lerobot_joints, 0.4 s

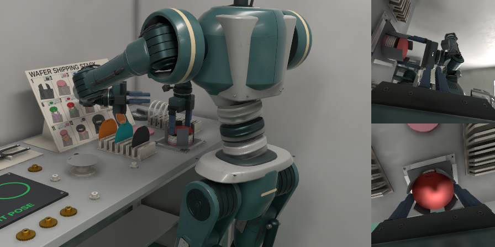R joints 65 35 -87 111 64 -85 -124, 390 -104 63, 5 1 -100, 34 -94 1, 99. L joints 63 14 -83 42 -19 96 -19, 460 -4 173, -57 -82 0, 0 0 100, 12. Torso joints 486. Base. Camera -782 848 533, 74 -61 -29, -63 -77 4
{"right_j1.pos": 64.8, "right_j2.pos": 35.1, "right_j3.pos": -87.4, "right_j4.pos": 110.8, "right_j5.pos": 64.0, "right_j6.pos": -85.3, "right_j7.pos": -123.8, "right_grip.pos": 90, "left_j1.pos": 63.5, "left_j2.pos": 14.3, "left_j3.pos": -83.4, "left_j4.pos": 41.8, "left_j5.pos": -19.2, "left_j6.pos": 95.8, "left_j7.pos": -19.3, "left_grip.pos": 11, "t1.pos": 485.6, "forward.pos": 0.0, "left.pos": 0.0, "turn_left.pos": 0.0}

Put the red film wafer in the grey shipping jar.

{"right_j1.pos": 64.0, "right_j2.pos": 34.9, "right_j3.pos": -87.9, "right_j4.pos": 110.1, "right_j5.pos": 63.0, "right_j6.pos": -84.3, "right_j7.pos": -124.1, "right_grip.pos": 87, "left_j1.pos": 63.5, "left_j2.pos": 14.3, "left_j3.pos": -83.4, "left_j4.pos": 41.7, "left_j5.pos": -19.2, "left_j6.pos": 95.9, "left_j7.pos": -19.3, "left_grip.pos": 11, "t1.pos": 485.6, "forward.pos": -0.1, "left.pos": 0.0, "turn_left.pos": 0.0}
